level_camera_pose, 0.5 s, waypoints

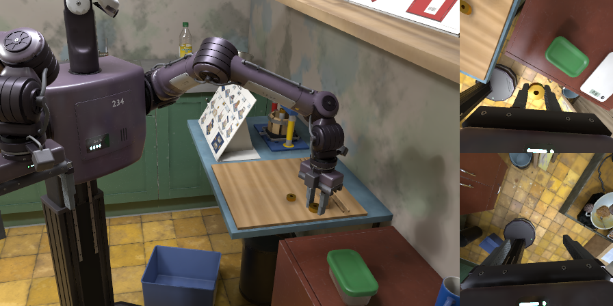R -308 443 602, 0 100 0, -68 0 -73, 110. L 263 650 969, 0 100 0, 62 0 -78, 31. Base. Camera 842, 2 46 89, 100 -5 0
R423611401500600500432500427110 L566662492500600500562500422031 B500500500

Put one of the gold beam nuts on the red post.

R423611400 L565662492501600500562500422021 B514529552
